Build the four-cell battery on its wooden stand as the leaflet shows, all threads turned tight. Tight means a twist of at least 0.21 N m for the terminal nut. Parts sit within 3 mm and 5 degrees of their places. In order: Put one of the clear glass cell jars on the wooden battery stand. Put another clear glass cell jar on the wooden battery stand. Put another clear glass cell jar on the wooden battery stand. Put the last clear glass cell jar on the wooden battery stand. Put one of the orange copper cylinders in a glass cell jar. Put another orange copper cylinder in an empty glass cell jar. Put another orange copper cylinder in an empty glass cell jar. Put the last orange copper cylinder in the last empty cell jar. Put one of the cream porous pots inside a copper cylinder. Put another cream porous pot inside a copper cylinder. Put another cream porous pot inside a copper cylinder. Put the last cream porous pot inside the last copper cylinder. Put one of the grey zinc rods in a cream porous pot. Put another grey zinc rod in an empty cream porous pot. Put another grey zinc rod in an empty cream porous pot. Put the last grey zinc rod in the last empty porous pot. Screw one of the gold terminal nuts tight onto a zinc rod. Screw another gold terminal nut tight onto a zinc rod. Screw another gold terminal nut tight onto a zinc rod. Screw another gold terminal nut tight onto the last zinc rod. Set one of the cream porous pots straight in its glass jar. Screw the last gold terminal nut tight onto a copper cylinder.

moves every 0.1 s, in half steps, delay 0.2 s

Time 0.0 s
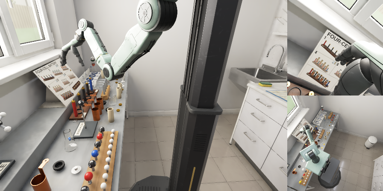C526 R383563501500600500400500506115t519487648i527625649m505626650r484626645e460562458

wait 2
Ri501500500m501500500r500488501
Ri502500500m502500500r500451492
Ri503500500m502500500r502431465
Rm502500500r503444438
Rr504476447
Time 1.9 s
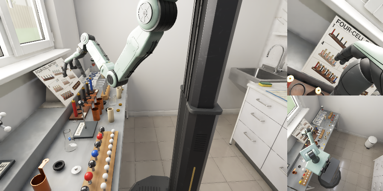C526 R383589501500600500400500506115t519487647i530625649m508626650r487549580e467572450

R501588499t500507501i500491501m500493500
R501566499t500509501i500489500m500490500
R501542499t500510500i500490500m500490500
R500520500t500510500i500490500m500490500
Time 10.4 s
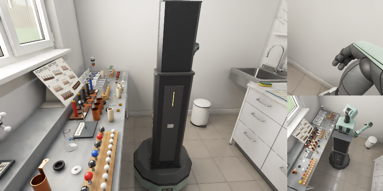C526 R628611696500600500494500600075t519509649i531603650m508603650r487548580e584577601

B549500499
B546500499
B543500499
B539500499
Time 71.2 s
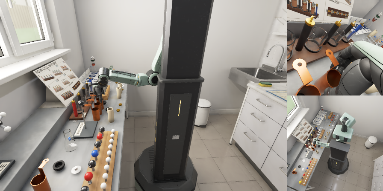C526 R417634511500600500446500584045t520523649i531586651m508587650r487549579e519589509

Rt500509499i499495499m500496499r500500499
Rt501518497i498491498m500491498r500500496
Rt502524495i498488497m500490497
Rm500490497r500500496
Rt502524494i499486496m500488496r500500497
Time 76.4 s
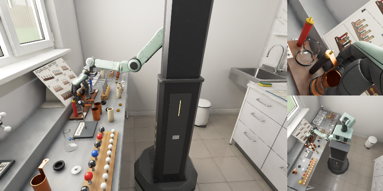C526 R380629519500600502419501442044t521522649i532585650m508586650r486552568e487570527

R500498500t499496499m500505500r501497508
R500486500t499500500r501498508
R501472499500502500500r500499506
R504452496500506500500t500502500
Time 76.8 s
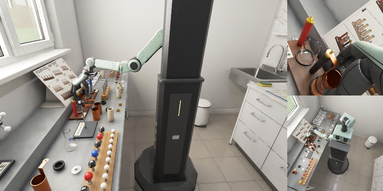C526 R380629519500600502419501442057t520517648i531593650m508594650r486549574e487570527

R511436492500512500500t500498500i500503500m501502500r500500502
R520434486500524500500t500496500i500505500m501504500
R528442480497534500500m500504500
R537454475499542501500
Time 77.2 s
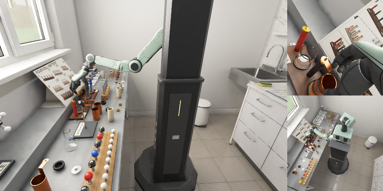C526 R381617518499600502415500448058t519518649i531595650m508595650r486548579e490573525

R545472469500552500500
R550490465499558499500
R550504465499560499500
R550512465501560499500
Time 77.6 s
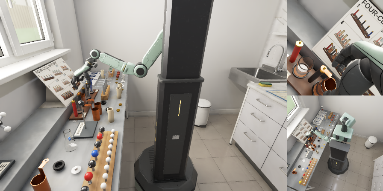C526 R390609512499600501402499481064t519515649i531598649m508598650r487549579e502582518

R550518465501560499500
R550520465500558500500
R551522466499558499500
R550520465499560499500
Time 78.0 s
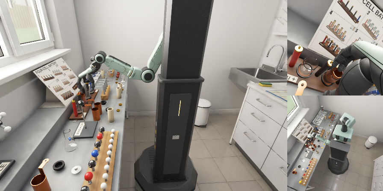C526 R401611504499600500404499526064t519515649i531598649m508598650r487549579e512587511

R550522465500560497500
R545520466501556499500
R540518472501548499500
R531514477500536497500
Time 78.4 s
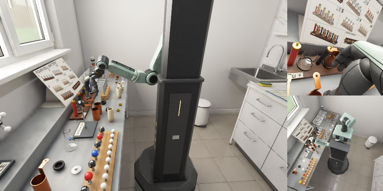C526 R412616497499600499425500566064t519515649i531598649m508598650r487549579e516587504

R521510485500524497500
R510504493500512497500
R503502497501504499500
hold
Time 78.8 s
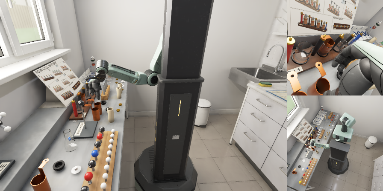C526 R418618493499600500443500582064t519515649i531598649m508598650r487549579e515587501

hold
hold
R500508500499502499500
R500520500
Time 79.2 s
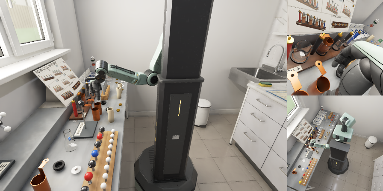C526 R418618493499600500444499583064t519515649i531598649m508598650r487549579e515587501

R499538499499502499500
R500550500
R500552500
R501548499t500503500i500498500m500499500
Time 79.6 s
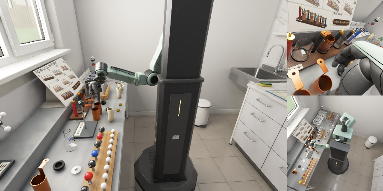C526 R418624492501600499445501584064t519515649i531598649m508598650r487549579e516587502

R501536499t500506500i500495500m500495500
R500522500
R500510500t500504500i500495500m500495500
Rt500504500i500496500m500495500
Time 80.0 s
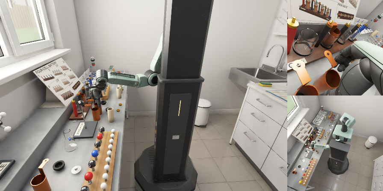C526 R418634492501600499445501584057t520519649i531595650m508595650r487549579e517588502

Ri500496500m500496500
Rt500504500i500496500m500496500
Rt500504500i500496500m500501500
Rt500504500i500496500
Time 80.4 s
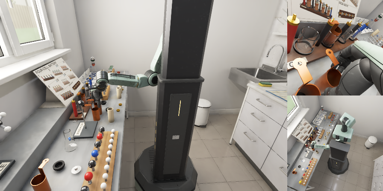C526 R418635492501600499445501584047t520523649i531589650m508590650r487549579e517588502

Ri500499500m500498500
Rt501511498i499496500m500493499r500500498
Rt502519495i499492498m500489497r500500496
Rt502522495i499490498m500490497
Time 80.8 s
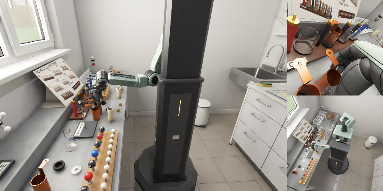C526 R418635492501600499445501584043t519526649i531588650m508589650r487549579e517588502

R500498500t501522495i499488498m500488497r500500497
R500490503500498500500i499488498r500500497
R500476508499496499500r500500497
R500456523499488499500r500501497
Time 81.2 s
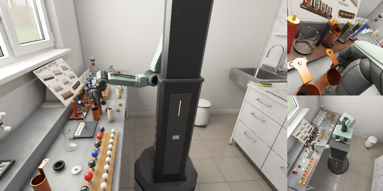C526 R418634492501600499445501584040t520527648i531587650m508587650r487549575e517588502

R498440538500478500500r500501497
R494434559500466500500
R488432574500456500500r500501497
R483430579501452501500
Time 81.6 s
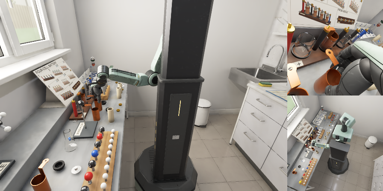C526 R418624498501600499435502576040t520527649i531586650m508587650r487550571e520589507

R480430579501450501500
R473432578500448500500r500501499
R464436575500446500500
R456454575501442501500
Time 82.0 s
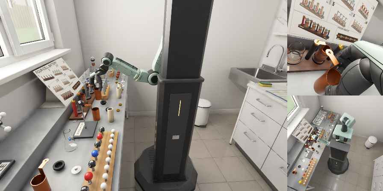C526 R414609516501600499412502547040t520527649i531586650m508587650r487551568e518589515

R447472575501440501500
R440486571500440500500
R435494565499442501500
R436500555500446503500
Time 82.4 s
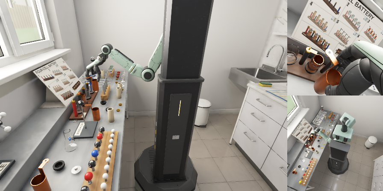C526 R403600532502600500400502503040t520527649i531586650m508587650r487551568e505583526

R438502545501452501500
R441506537500458500500
R448516527499464501500
R453526521500468503500
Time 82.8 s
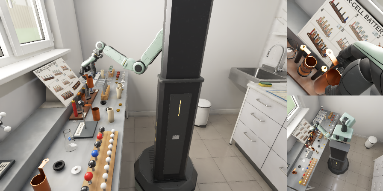C526 R389600544501600501407501464040t520527649i531586650m508587650r487551568e490571537

R465526515501478501500
R479520507500486500500
R490514499
hold
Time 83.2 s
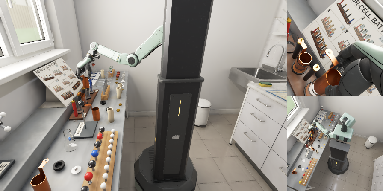C526 R380605549501600501416501445040t520527649i531586650m508587650r487551568e482562542

hold
hold
Rt503522495
hold
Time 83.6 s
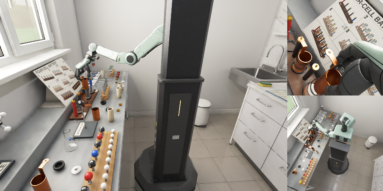C526 R379607549501600500417501444040t520527649i531586650m508587650r487551568e481561542

R500500500500498500500
R499506499500496500500
R499516499499496501500
R499528499497496500500
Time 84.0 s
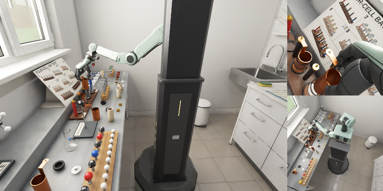C526 R379607549501600501418501443040t521527649i531586650m508587650r487551568e481561542

R500540500499496499500
R500550500
R500556500
R500550500t501522495
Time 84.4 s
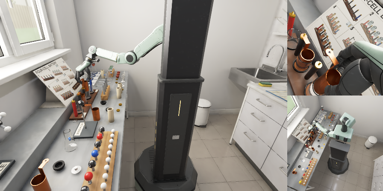C526 R378615549501600499419501441040t521527649i531586650m508587650r487551568e480560543

R500540500
R500528500
R500522500
R500516500
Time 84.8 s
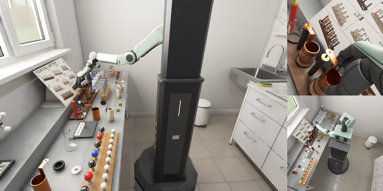C526 R378626549501600499419501441040t521527649i531586650m508587650r487551568e480559543

R501512499
hold
hold
R501500501t500519496i499490498m500491498
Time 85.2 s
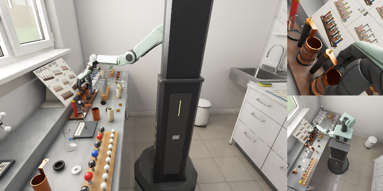C526 R378629549501600499419500441040t521527649i531586650m508587650r487551568e480559543

R501502501t500508498i499496499m500496499
Rt501500500i500501500m499500500
Rt501500500m500501500
R500502500t501500500i500501500
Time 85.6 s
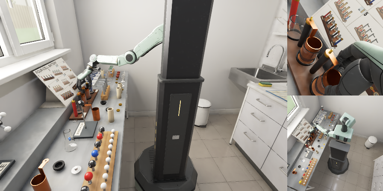C526 R378629549501600499419500441042t520526649i531586650m508587650r487551568e480559543

Rt499500500i500501500m500501500
Rt499498500i500502500m500503500
Rt499494500i500505500m500507501r500499502
R500500500t499494500m500508501r500499506
R501488499t499497500m500505500r500497508
